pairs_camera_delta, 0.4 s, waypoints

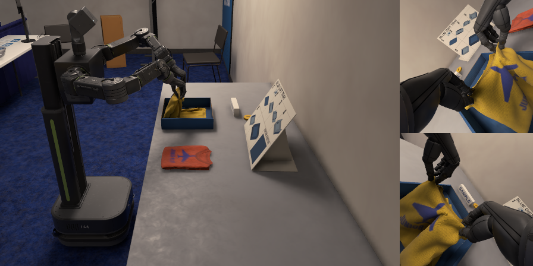R -105 -188 1770, 8 87 49, 89 -28 36, 1, tips 14 34 104, 19 48 106, 4 46 106, -11 38 102, -23 41 92. L -108 -253 1896, 8 90 43, -91 -11 39, 0, tips 12 -31 104, 19 -43 106, 4 -43 106, -11 -38 102, -23 -40 92. Base. Camera 808, 1 -89 -46

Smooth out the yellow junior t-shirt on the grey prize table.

R: position x=+21 y=+21 z=+11 rotation rx=-0.3 ry=-0.6 rz=+1.1 grip=-1 thumb thumb_x=+4 thumb_y=+36 thumb_z=-22 index index_x=-3 index_y=-24 index_z=-12 middle middle_x=+0 middle_y=-12 middle_z=-7 ring ring_x=+0 ring_y=+1 ring_z=+0 little little_x=+0 little_y=+0 little_z=+0 | L: position x=+21 y=+20 z=+12 rotation rx=+0.5 ry=-0.6 rz=+1.2 thumb thumb_x=+6 thumb_y=-37 thumb_z=-23 index index_x=-4 index_y=+25 index_z=-14 middle middle_x=+0 middle_y=+13 middle_z=-8 ring ring_x=+0 ring_y=+0 ring_z=+0 little little_x=+0 little_y=+0 little_z=+0 | base forward=+0 left=+0 turn_left=+0.0
